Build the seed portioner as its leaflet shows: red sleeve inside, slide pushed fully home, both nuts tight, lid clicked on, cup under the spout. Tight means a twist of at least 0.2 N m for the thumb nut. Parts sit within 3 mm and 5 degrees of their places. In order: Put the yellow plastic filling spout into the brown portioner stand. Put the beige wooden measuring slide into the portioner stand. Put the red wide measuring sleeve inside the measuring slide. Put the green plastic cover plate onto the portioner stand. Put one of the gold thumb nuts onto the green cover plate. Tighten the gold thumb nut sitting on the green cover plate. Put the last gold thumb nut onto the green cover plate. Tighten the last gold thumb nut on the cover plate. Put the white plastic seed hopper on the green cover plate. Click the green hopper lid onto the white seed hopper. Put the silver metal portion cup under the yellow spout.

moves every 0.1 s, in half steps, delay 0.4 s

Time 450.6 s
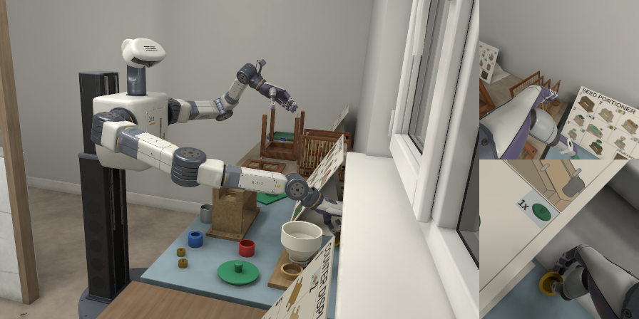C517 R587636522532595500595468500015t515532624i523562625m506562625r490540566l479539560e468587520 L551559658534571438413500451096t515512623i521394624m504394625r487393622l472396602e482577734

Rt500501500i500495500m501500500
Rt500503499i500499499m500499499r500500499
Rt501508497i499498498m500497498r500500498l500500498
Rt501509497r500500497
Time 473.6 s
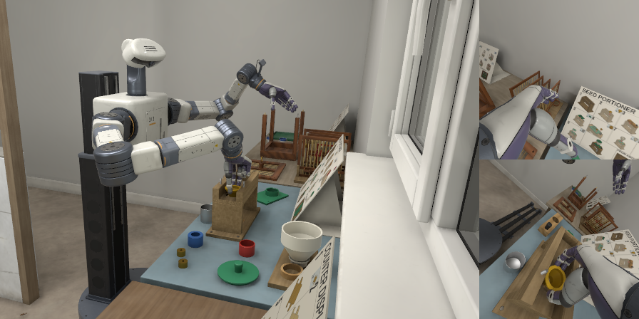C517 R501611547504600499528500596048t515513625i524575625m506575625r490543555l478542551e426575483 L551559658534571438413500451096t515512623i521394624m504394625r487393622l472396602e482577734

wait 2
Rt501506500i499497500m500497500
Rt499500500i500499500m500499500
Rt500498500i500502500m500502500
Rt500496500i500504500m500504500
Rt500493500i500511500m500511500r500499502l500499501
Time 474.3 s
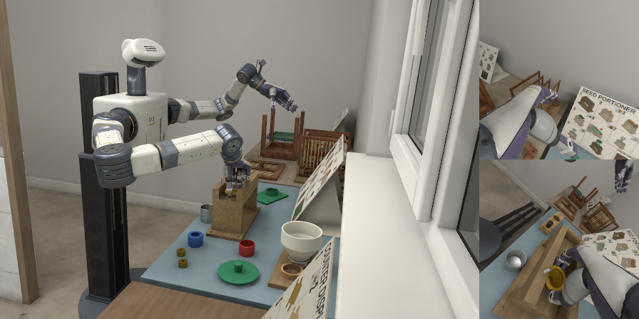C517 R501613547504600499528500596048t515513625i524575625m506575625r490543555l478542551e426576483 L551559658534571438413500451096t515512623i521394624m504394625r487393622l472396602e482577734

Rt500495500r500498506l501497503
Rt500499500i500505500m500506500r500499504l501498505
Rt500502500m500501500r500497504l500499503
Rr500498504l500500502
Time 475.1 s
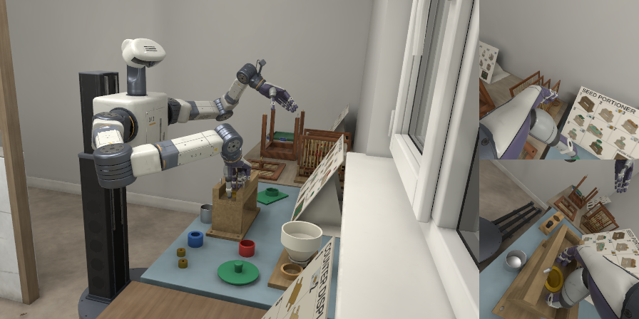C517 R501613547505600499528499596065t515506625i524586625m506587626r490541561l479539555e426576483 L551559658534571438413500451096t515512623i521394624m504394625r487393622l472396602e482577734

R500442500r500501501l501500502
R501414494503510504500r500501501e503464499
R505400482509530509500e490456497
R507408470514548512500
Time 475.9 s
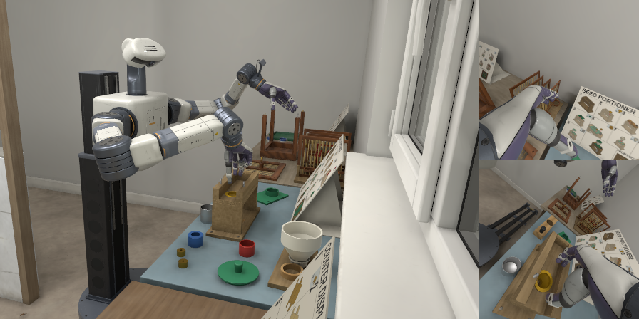C517 R501598546502600501536498593064t515507625i524586625m506586626r490540566l479539559e426570483 L551559658535571438413500451096t515512623i521394624m504394625r487393622l472396602e482576734

R508466459520564513500
R507466458521566511500
R507466458520566509500
R505466457522564505500e458488493
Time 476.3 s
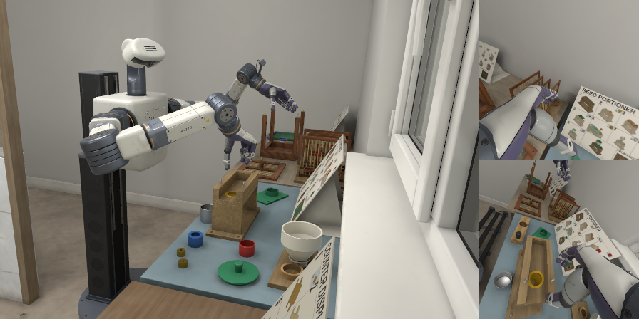C517 R503587538495599515572494569064t515507625i524586625m506586626r490540566l479539559e419567481 L551559658534571438413500451096t515512623i521394624m504394625r487393622l472396602e482577734

R504466459523564503500e454488493
R504466459524566502500
R503468461523566499500
R504466459523566494500
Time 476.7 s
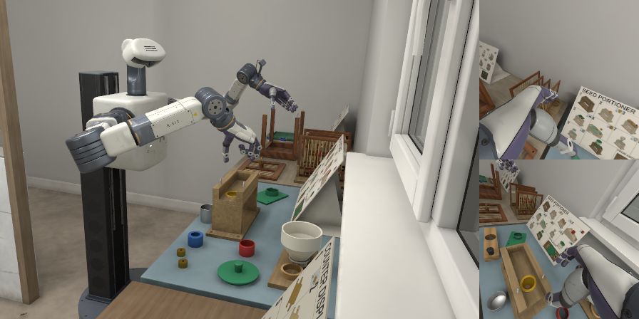C517 R505580530497595531595493529064t515507625i524586625m506586626r490540566l479539559e412565479 L551559658534571438413500451096t515512623i521394624m504394625r487393622l472396602e482577734

R501466460523566492500
R502466462523564492500
R502468462521566491500
R503470465522564489500
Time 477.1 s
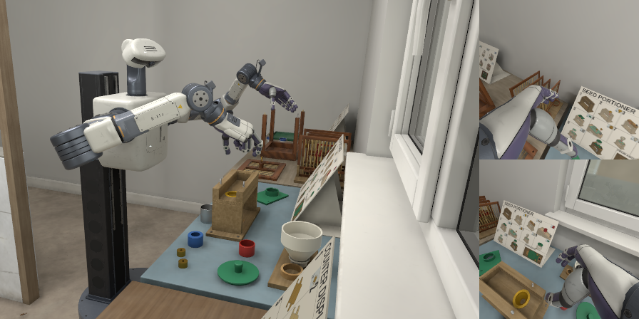C517 R506573522513589544598494483064t515507625i524586625m506586626r490540566l479539559e403564478 L551559658534571438413500451096t515512623i521394624m504394625r487393622l472396602e482577734

R502470467522562489500
R502474471518552492500
R502480479513540493500
R502488488509526496500
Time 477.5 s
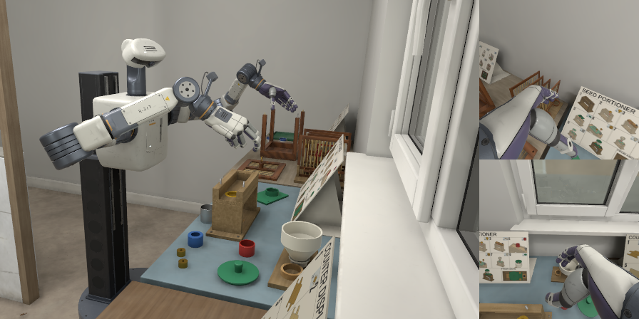C517 R507566514539580545581494441064t515507625i524586625m506586626r490540566l479539559e398563477 L551559658534571438413500451096t515512623i521394624m504394625r487393622l472396602e482577734

R503494495
hold
R500500500500500500500
hold
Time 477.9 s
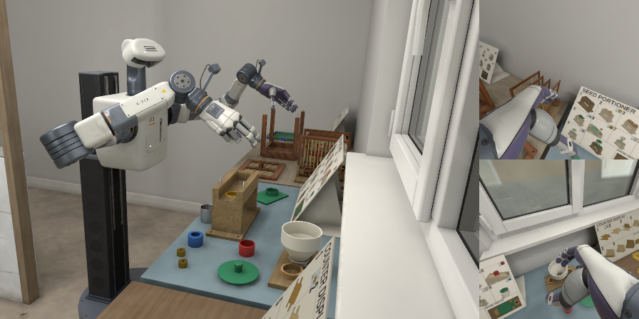C517 R508560508559572537554499416064t515507625i524586625m506586626r490540566l479539559e399563478 L551559658535571438413500451096t515512623i521394624m504394625r487393622l472396602e482577734

hold
Re497492501
R500496500 L500494500
R500486500e497482501 L500486500e500486500
R500476500e500474500 L500476500e500476500
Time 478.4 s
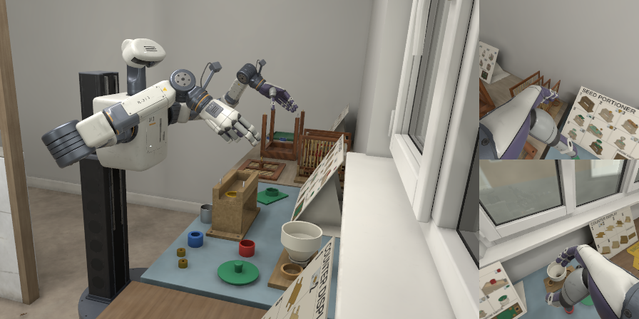C517 R509559507562570535549500413064t515507625i524586625m506586626r490540566l479539559e400562478 L551559658534571438413500451096t515512623i521394624m504394625r487393622l472396602e482577734

R500464500e500462500 L500466500e497464501
R500458500e500454500 L500456500e499456502
R500448500e502450501 L500448500e501450498
R500440500e506448501 L500440500e505448496
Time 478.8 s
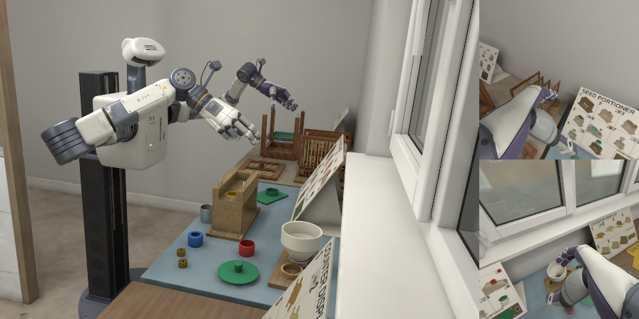C517 R509558507562570535549500413064t515507625i524586625m506586626r490540566l479539559e399561478 L551558658534571438413500451096t515512623i521394624m504394625r487393622l472396602e482576734

R500440500e504448500 L500442500e504448497
R500448500e502450501 L500446500e501450498
R500452500e500450500 L500452500e499452502
R500450500e500450500 L500448500e500450500
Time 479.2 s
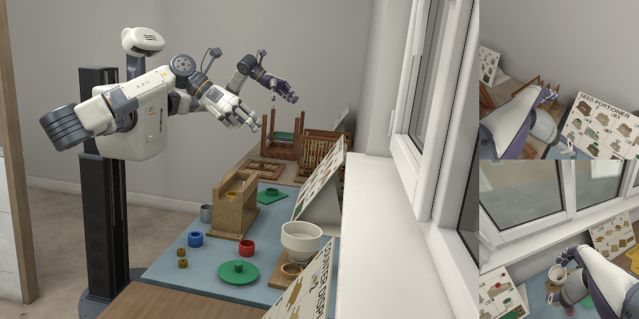C517 R509548507562570535549500413064t515507625i524586625m506586626r490540566l479539559e399552478 L551548658534571438413500451096t515512623i521394624m504394625r487393622l472396602e482567734

R500450500e500450500 L500452500e499452502
R500450500e500450500 L500450500e500450500
R500452500e500450500 L500452500e499452502
R500452500e500450500 L500452500e499452502
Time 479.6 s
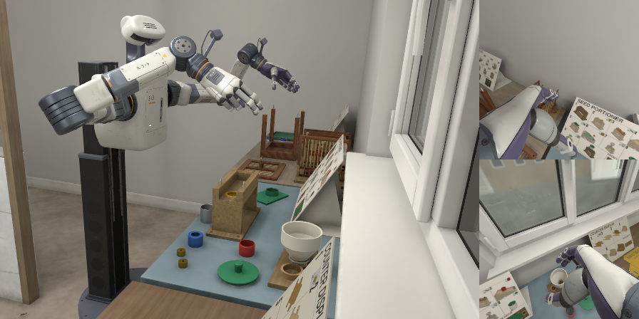C517 R509537507562570535549500413064t515507625i524586625m506586626r490540566l479539559e400542478 L551537658534571438413500451096t515512623i521394624m504394625r487393622l472396602e483557733

R498452499e500452500 L500452500e499452502
R500450500e500450500 L500450500e500450500
R500452500e500450500 L500452500e499452502
R500450500e502450501 L500450500e500450500
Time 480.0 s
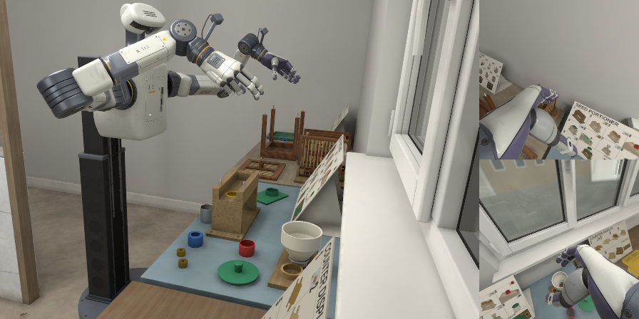C517 R509527507562570535549500413064t515507625i524586625m506586626r490540566l479539559e400532478 L551527658534571438413500451096t515512623i521394624m504394625r487393622l472396602e483547733

R500454500e500454500 L500454500e499454502
R500454500e500454500 L500454500e499454502
R500454500e500452500 L500454500e500454500
R500452500e500452500 L500452500e500452500
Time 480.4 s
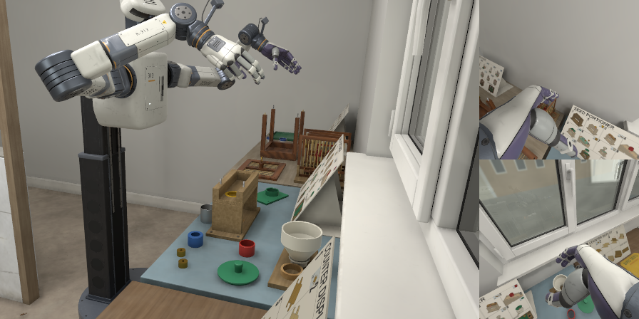C517 R509517507562570535549500413064t515507625i524586625m506586626r490540566l479539559e400521478 L551517658534571438413500451096t515512623i521394624m504394625r487393622l472396602e483537733

R500454500e500452500 L500454500e499452502
R500458500e500454500 L500458500e496454503
R500466500e496458500 L500466500e493458505
R500476500e496470500 L500478500e493470505
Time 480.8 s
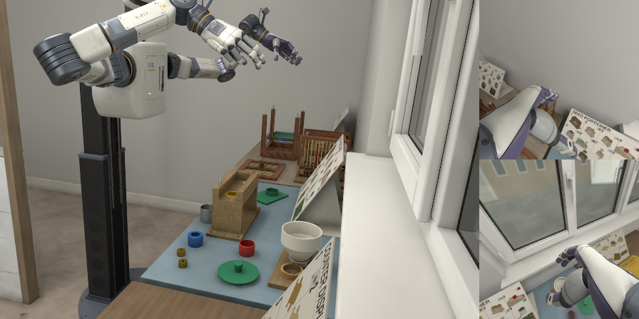C517 R509508507562570535549500413064t515507625i524586625m506586626r490540566l479539559e400512478 L551508658534571438413500451096t515512623i521394624m504394625r487393622l472396602e483528733

L500490500
hold
hold
hold
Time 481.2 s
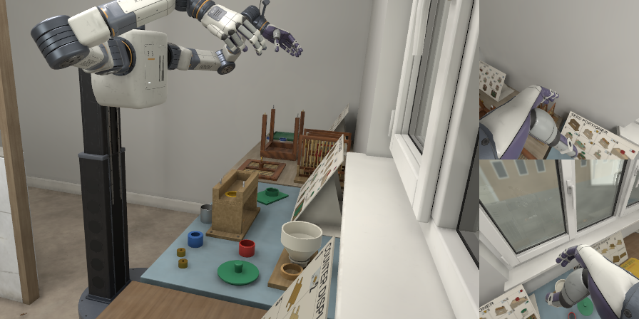C517 R509500507562570535549500413064t515507625i524586625m506586626r490540566l479539559e400503478 L551500658534571438413500451096t515512623i521394624m504394625r487393622l472396602e482518734

hold
hold
B500498500
B500489500
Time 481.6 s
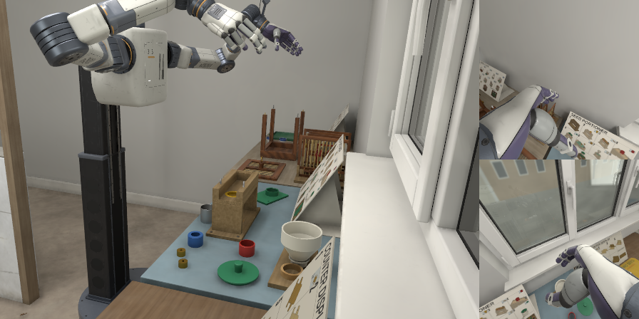C517 R509500507562570535549500413064t515507625i524586625m506586626r490540566l479539559e399501478 L552500658534571438413500451096t515512623i521394624m504394625r487393622l472396602e482517734

B500475500
B500459500
B500447499
B500440499
B499440499
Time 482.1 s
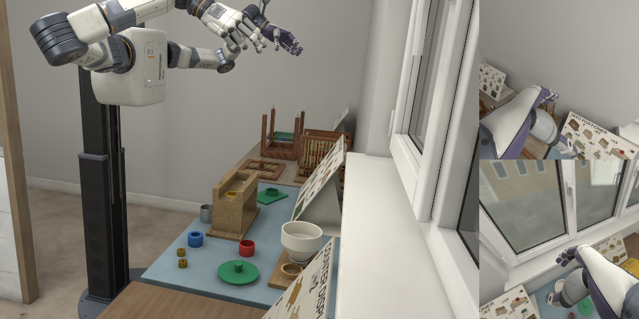C517 R509499507562570535549500413064t515507625i524586625m506586626r490540566l479539559e399501476 L551500657534571438413500451096t515512623i521394624m504394625r487393622l472396602e482517733

B499446500
B500459500
B501473500
hold
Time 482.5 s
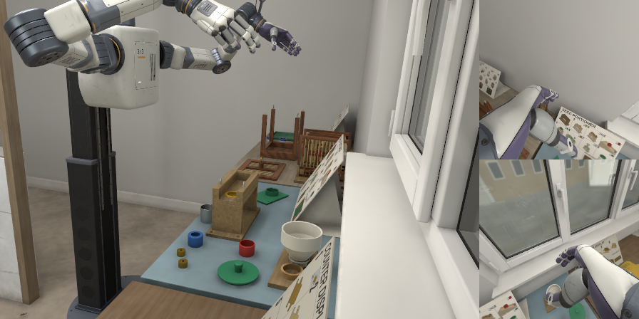C517 R503499487562570535549500413064t515507625i524586625m506586626r490540566l479539559e394501458 L546499637534571438413500451096t515512623i521394624m504394625r487393622l472396602e477517714

hold
L502502510
hold
hold
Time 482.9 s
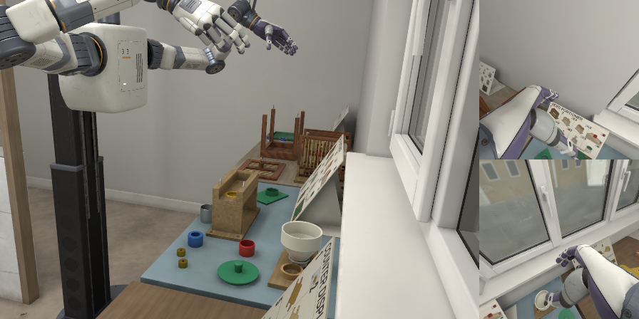C517 R497499468562570535549500413064t515507625i524586625m506586626r490540566l479539559e388501440 L540499619535571439413500451096t515512623i521394624m504394625r487393622l472396602e472517696

hold
hold
hold
hold
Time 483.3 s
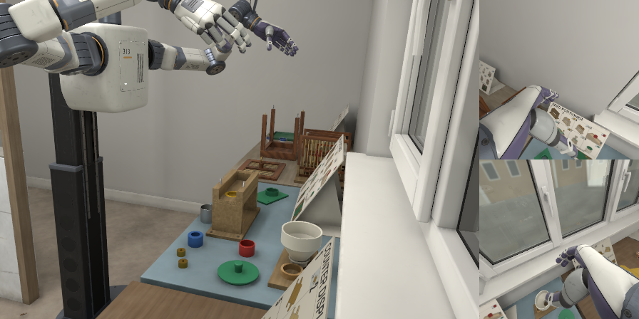C517 R498499471562570535549500413064t515507625i524586625m506586626r490540566l479539559e388501440 L541500621534571438413500451096t515512623i521394624m504394625r487393622l472396602e472516696

hold
hold
hold
Li501500500r500511501l500502501
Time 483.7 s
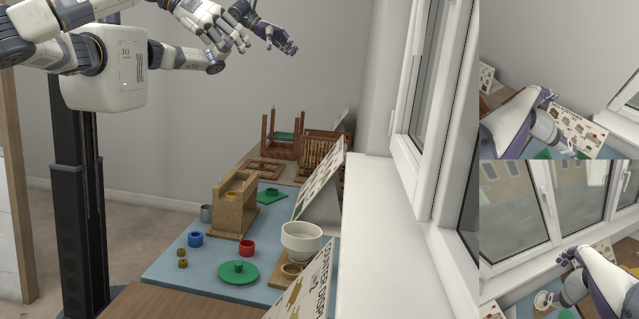C517 R498499469562570535549500413064t515507625i524586625m506586626r490540566l479539559e388501440 L541499619534571438413500451096t515512623i521394624m504394625r487393622l472396602e472517696

Li502500500m501500500r500542494l502524507
Li502500500m502500500r502563467l506554496
Lr503549448l507560468
Lr502521458l505536455
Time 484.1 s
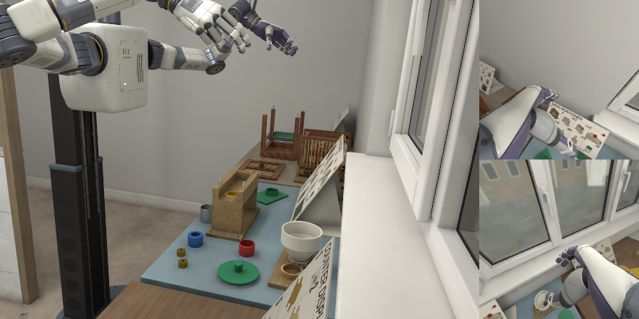C517 R498499469562570535549500413064t515507625i524586625m506586626r490540566l479539559e388501440 L541499620534571438413500451096t515512623i521394624m504394625r487393622l472396602e472516696

Ll501509466
Ll500499485
Lr500500498
L500500500r500500498
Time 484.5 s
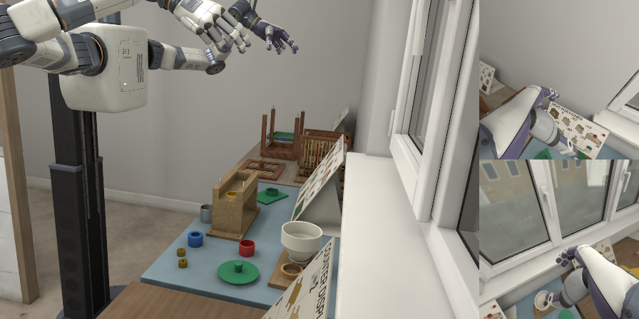C517 R498499469562570535549500413064t515507625i524586625m506586626r490540566l479539559e388501440 L541499620534571438413500451096t515512623i523394624m506394625r489458589l477452596e472516696

L498502495497502501500r500500498l500500499
L497504485496506503500r500500498
L494506474494512503500
L492508464489516503500r500499499
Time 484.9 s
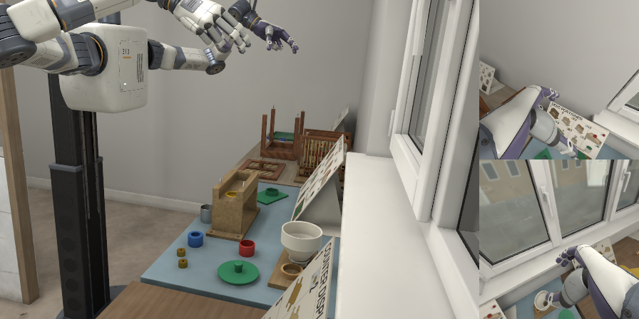C517 R498499469562570535549500413064t515507625i524586625m506586626r490540566l479539559e388501440 L541499620534571438413500451096t515512623i523394624m506394625r490461570l479461561e472516696

L488510455484520505500r500499499e496504503
L484508446481524506500e500504500
L478506439477528508500e500504500
L473504431472532510500e501510498
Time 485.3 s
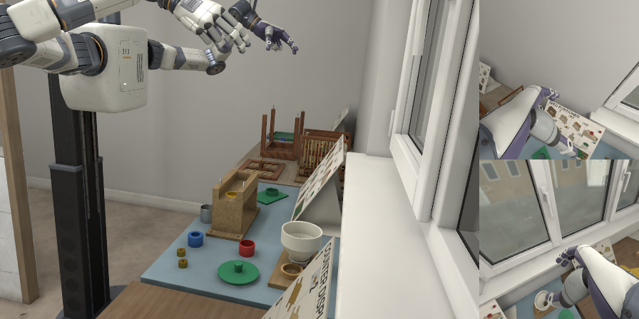C517 R498499469562570535549500413064t515507625i524586625m506586626r490540566l479539559e388501440 L540500617531570435411498455096t515512623i523394624m506394625r490461567l478461560e472517696

L470498429467532512500e501512498
L463494428461532513500e502518496
L459486428456534515500e503518495
L459474433448532517500e499516497
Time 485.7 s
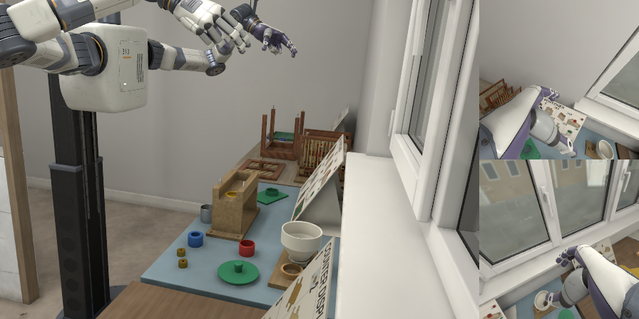C517 R498499469562570535549500413064t515507625i524586625m506586626r490540566l479539559e388501440 L536502606517562423405489471096t515512623i523394624m506394625r490460566l478461560e472518695

L462464439443530522500e503518495
L467454451439526524500e499520497
L477446463433520528500e501522494
L490440476428514532500e497524496
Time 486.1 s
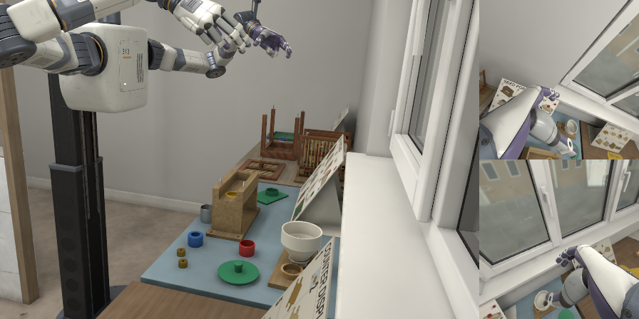C517 R498499469562570535549500413064t515507625i524586625m506586626r490540566l479539559e388501440 L528499591493540409403476497096t515512623i523394624m506394625r490460566l478461560e473521694

L505440491427510538500e501526494
L515440506427508547500e499526493
L522452514431508556500e499528493
L527460521434508564500e500526491
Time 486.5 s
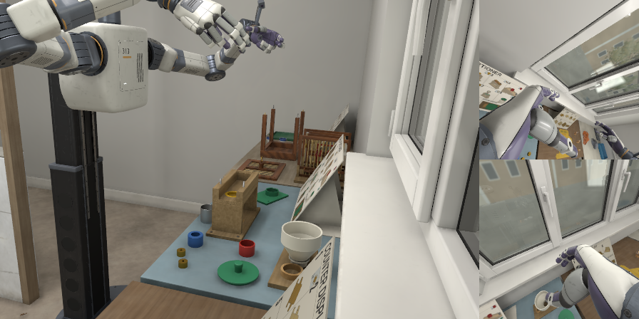C517 R498499469562570535549500413064t515507625i524586625m506586626r490540566l479539559e388501440 L521489580473497404410467527096t515512623i523394624m506394625r490460566l478461560e473524693

L537476524437508571500e501528489
L550492529440506574500e501526489
L561512530444504579500
L570532531449504582500
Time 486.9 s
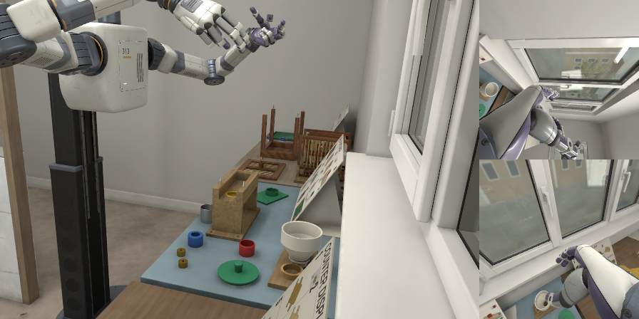C517 R498499469562570535549500413064t515507625i524586625m506586626r490540566l479539559e388501440 L523475580477444420424459551096t515512623i523394624m506394625r490460566l478461560e473529692

L572552527450502585500
L570576522456500587500e498532487
L562598515461500590500e495532488
L553616508468500589500e494530490
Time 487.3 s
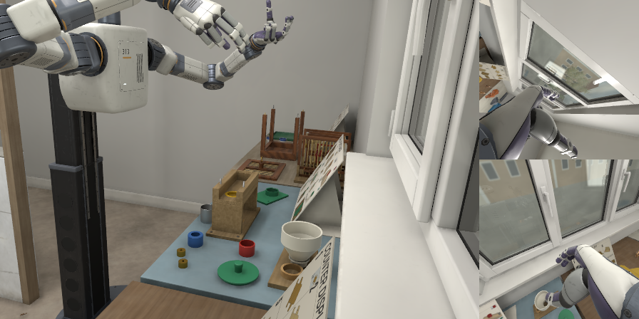C517 R498499469562570535549500413064t515507625i524586625m506586626r490540566l479539559e388502440 L534472587512413452449453572096t515512623i523394624m506394625r490460566l478461560e473534690

L540634506472498591500e491528491
L534664509478494597500e488530493
L524692519484488602500e483530498
L505712528491486606500e479532500
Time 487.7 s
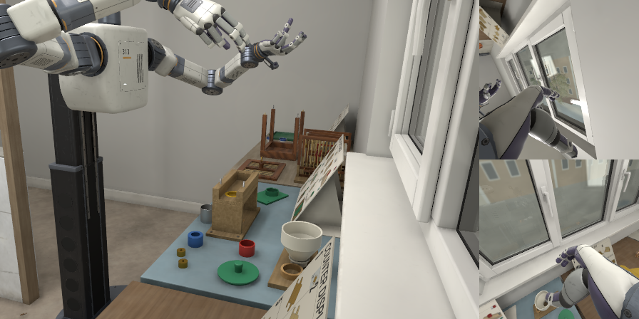C517 R498499469562570535549500413064t515507625i524586625m506586626r490540566l479539559e388501440 L550486593563425478478456587096t515512623i523394624m506394625r490460566l478461560e473541688

L478710529494486605500e478530502
L450700525498488601500e477528501
L425684521500492598500e477526501
L409658517502496590500e477526501
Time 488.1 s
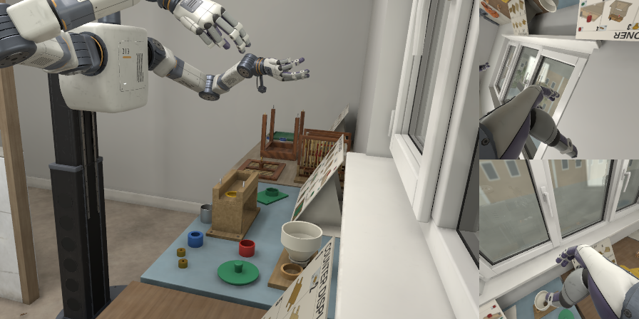C517 R498499469562570535549500413064t515507625i524586625m506586626r490540566l479539559e388501440 L558520596597477490501465594096t515512623i523394624m506394625r490460566l478461560e470547687

L398638518501496587500e478524502
L391616517502498581500e478520502
L392592515502500573500e481518501
L396572512504504565500e484516500
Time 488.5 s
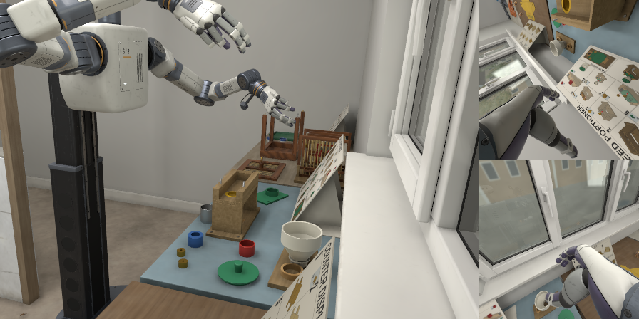C517 R498499469562570535549500413064t515507625i524586625m506586626r490540566l479539559e388501440 L550563601589545498516473595096t515512623i523394624m506394625r490460566l478461560e465552687

L403554512503504558500e484514500
L413538510502504551500e487512500
L423530509501504544500e487510500
L438520510501506537500e491510500
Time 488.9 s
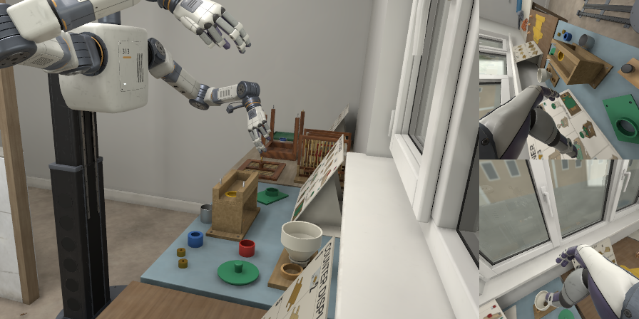C517 R498499469562570535549500413064t515507625i524586625m506586626r490540566l479539559e388501440 L527589605552586500527484595096t515512623i523394624m506394625r490460566l478461560e460557688

L448512508500506530500e491506500
L462508507502504522500e494506499
L475504505501502514500
L487504502500500509500
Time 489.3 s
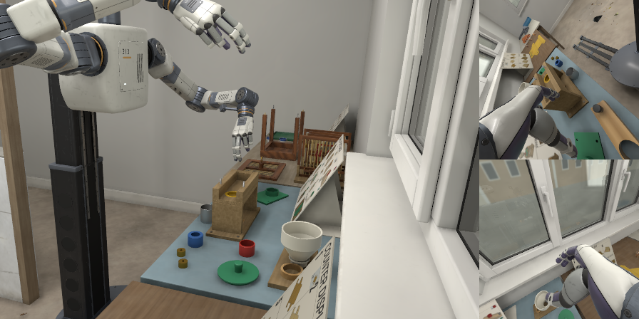C517 R498499469562570535549500413064t515507625i524586625m506586626r490540566l479539559e388501440 L507599607518598500534494594096t515512623i523394624m506394625r490460566l478461560e457559689

hold
hold
hold
L500530500t500491501i500513501m500509500
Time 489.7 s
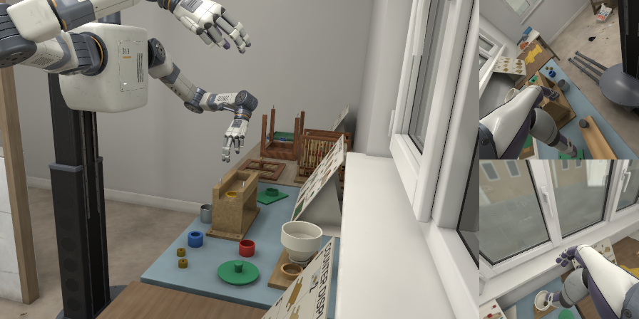C517 R498499469562570535549500413064t515507625i524586625m506586626r490540566l479539559e388501440 L498601608502600500537499593096t515512623i523394624m506394625r490460566l478461560e455561689

L500562500t500488501i500515501m500512500
L498590499t500486501i500512500m500512500
L501590498501500498500t500488500i501511500m500512500
L500578500t500488500i501510500m500512500
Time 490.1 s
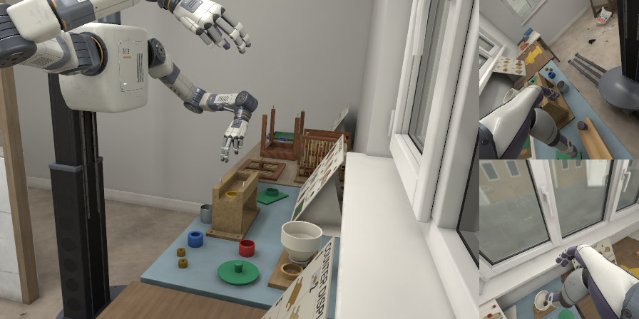C517 R498499469562570535549500413064t515507625i524586625m506586626r490540566l479539559e388501440 L497601608500600500537500593096t515512623i523394624m506394625r490460566l478461560e455561689

L500554500t500495500i500505500m500511500
L500528500t500496500i500503500m500505500
Lt500499500i500501500m501500500
L500500500500500500500t500491500i500505500m500503500r500500499l501499498
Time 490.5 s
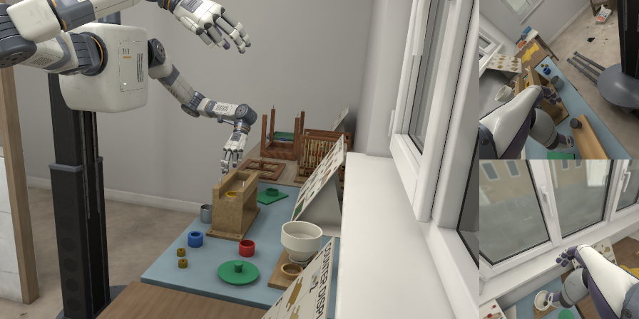C517 R498499469562570535549500413064t515507625i524586625m506586626r490540566l479539559e388501440 L497616608500600500537500593071t515496625i524412625m506409625r490460566l478461560e452565686

Lt500497500i500501500m500501500r500500499l501500499
Lt500493499i499504499m500505499
Lt500502500i500499500m500499500r500500501l500500501
Lm500499500
